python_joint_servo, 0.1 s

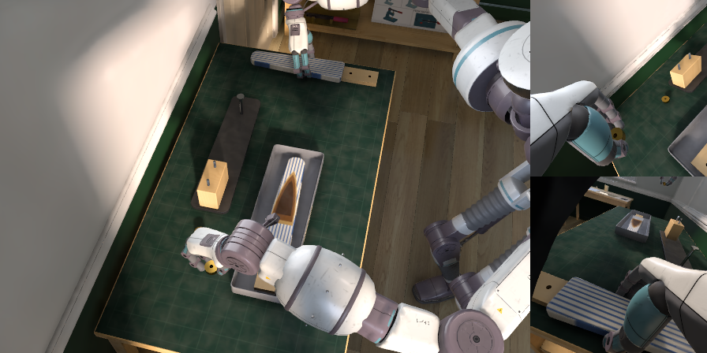R joints -9 73 35 80 118 -91 -76, 409 -707 25, -26 15 -95, 49 87 0, 67, tips 21 12 153, 30 100 154, 6 100 154. L joints 118 33 -76 76 87 -65 -4, 907 81 264, 0 0 -100, -69 72 0, 21, tips 21 -39 153, 29 -80 154, 6 -82 154. Torso joints 406. Base. Camera 942 725 1503, -14 -56 -82, -96 27 -2
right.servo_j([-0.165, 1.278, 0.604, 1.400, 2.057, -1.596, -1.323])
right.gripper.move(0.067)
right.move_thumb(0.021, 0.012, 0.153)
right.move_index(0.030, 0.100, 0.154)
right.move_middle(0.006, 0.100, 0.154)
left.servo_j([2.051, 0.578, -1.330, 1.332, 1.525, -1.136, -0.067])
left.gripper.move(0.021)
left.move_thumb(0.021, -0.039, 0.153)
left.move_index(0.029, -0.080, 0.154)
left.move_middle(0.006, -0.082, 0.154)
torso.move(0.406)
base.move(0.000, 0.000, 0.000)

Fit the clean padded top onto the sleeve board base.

right.servo_j([-0.166, 1.279, 0.606, 1.401, 2.055, -1.596, -1.320])
right.gripper.move(0.052)
right.move_thumb(0.023, 0.047, 0.148)
right.move_index(0.030, 0.078, 0.151)
right.move_middle(0.006, 0.086, 0.152)
left.gripper.move(0.006)
left.move_thumb(0.024, -0.062, 0.146)
left.move_index(0.029, -0.063, 0.149)
left.move_middle(0.006, -0.073, 0.151)
